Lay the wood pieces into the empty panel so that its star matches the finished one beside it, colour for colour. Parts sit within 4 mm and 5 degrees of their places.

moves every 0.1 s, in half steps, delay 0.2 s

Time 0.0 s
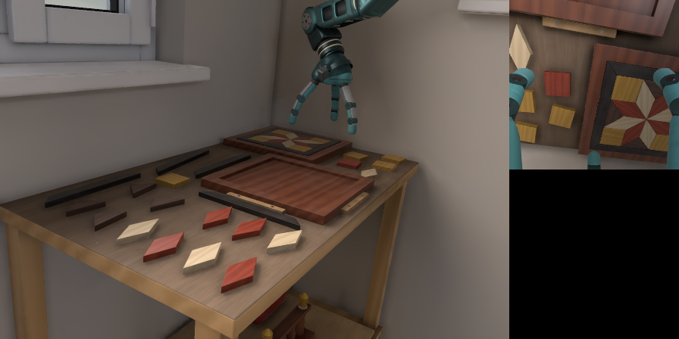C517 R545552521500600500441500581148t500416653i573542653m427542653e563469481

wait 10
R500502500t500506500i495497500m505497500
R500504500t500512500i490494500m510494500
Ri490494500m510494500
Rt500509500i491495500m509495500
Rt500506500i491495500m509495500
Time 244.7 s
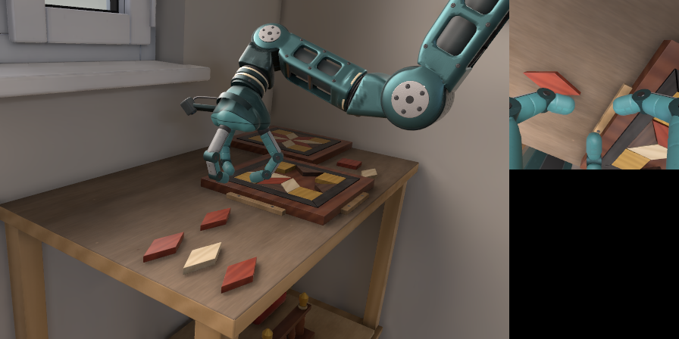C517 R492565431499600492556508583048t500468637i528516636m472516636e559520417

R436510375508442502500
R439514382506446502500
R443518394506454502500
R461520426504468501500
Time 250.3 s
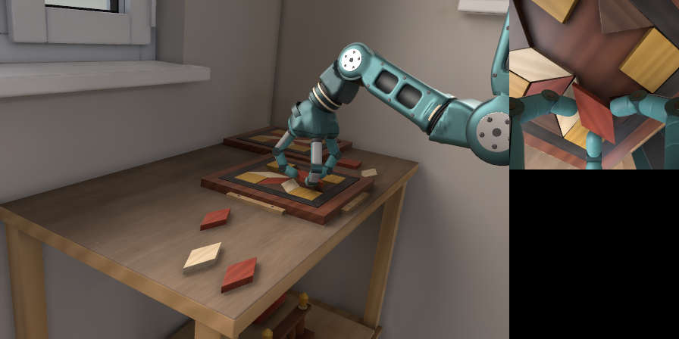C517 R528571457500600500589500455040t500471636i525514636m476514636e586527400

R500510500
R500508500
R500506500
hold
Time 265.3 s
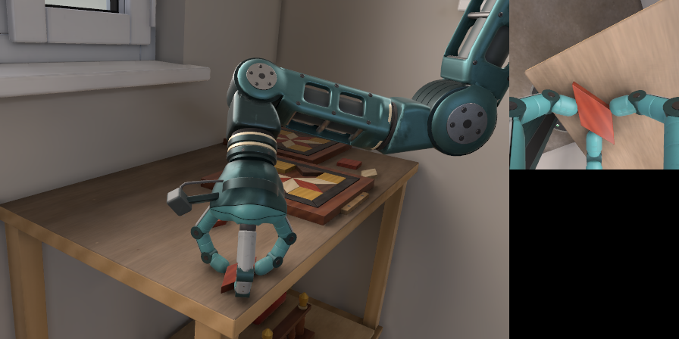C517 R499578376499600500497500600039t500472637i524514637m476514637e564524398

hold
hold
Rm502499499
R500496500
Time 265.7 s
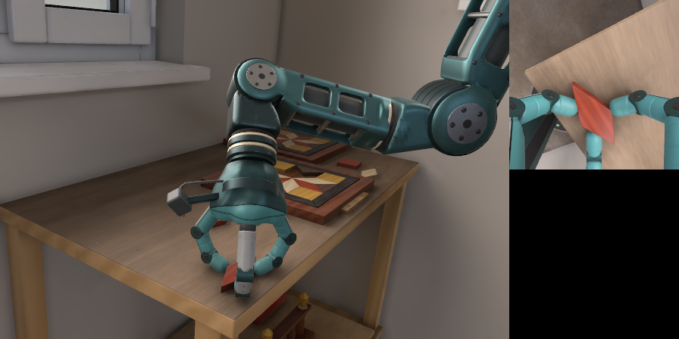C517 R499578376500600500497500600039t500472636i524514636m476514636e564524398

R500490500
R499480502
R501470511498506499500
R508466544498526499500
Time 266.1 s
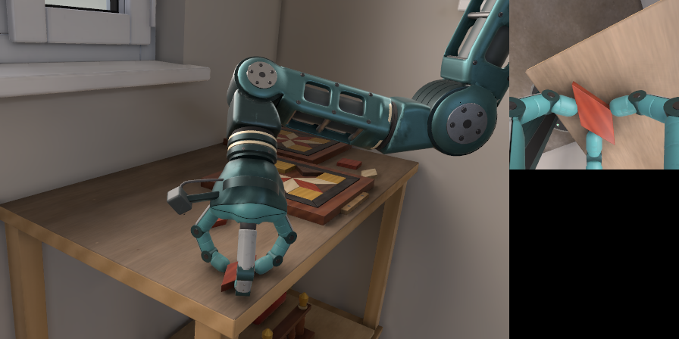C517 R499577376500600500497500600039t500472636i524514636m476514636e564524398

R515468584500548500500
R521474614500568500500
R522480631501580498500
R524486638501586498500
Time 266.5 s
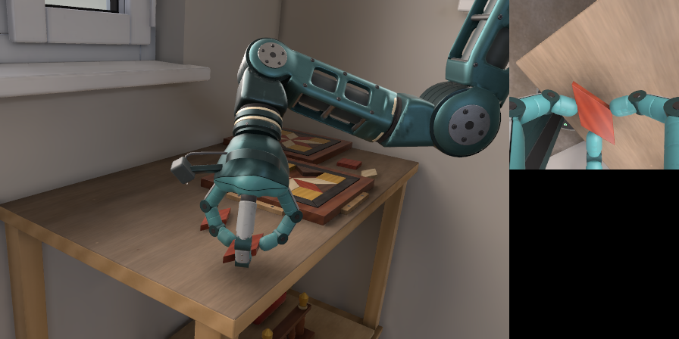C517 R500571385500600499514501599039t500472636i524514636m476514636e568525401

R524490640502588499500
R524494640502588499500
R524496640502588501500
R524498640502586501500
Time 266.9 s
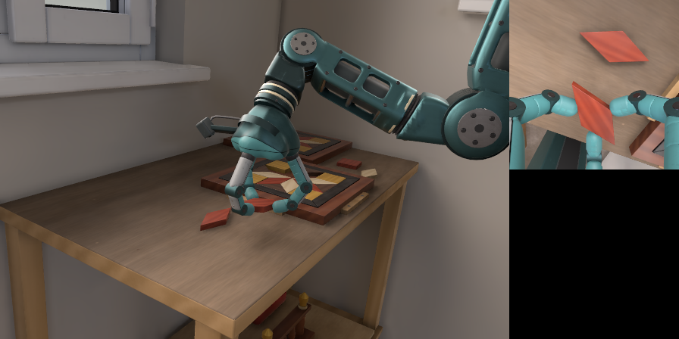C517 R505567413500600499567501574039t500472636i524514636m476514636e576526404

R523500642502584499500
R521502642502582499500
R521506642502580499500
R521508635504574499500
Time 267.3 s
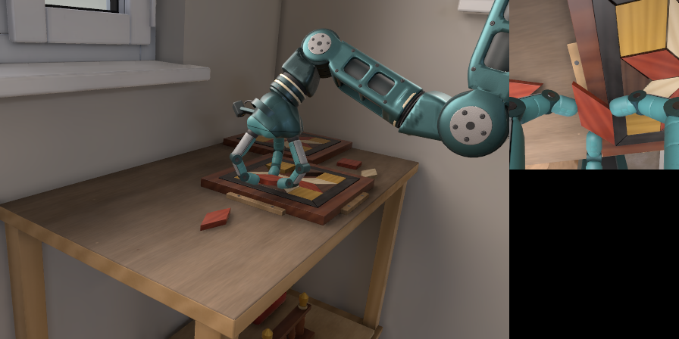C517 R509567441500600499598501522039t500472636i524514636m476514636e577526407

R520512625504566499500
R514514589502548499500
R507514554502528499500
R503510524502512499500
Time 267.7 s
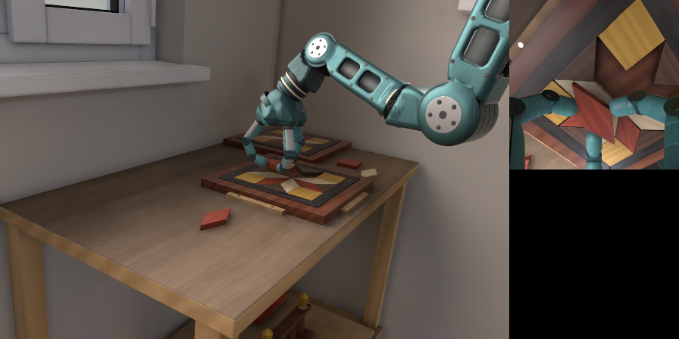C517 R514568469500600499595500469039t500472636i524514636m476514636e573524415

R500504508
hold
hold
R500502500502500501500
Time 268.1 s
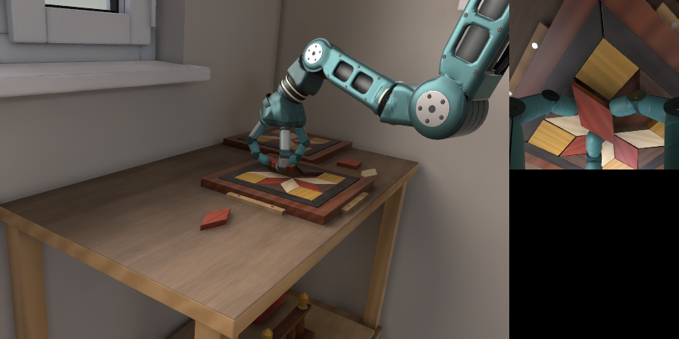C517 R515570476500600500590500457039t500472636i524514636m476514636e572523418

R501506498504500499500
R501508498
R501508498
R500508500
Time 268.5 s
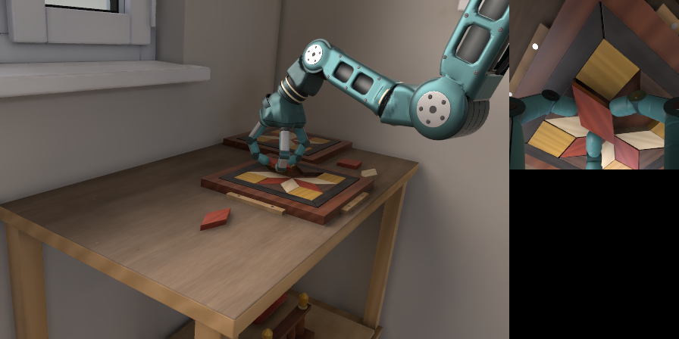C517 R515571476500600501590500457039t500472636i524514636m476514636e572524417

R500508500
hold
hold
R500502500
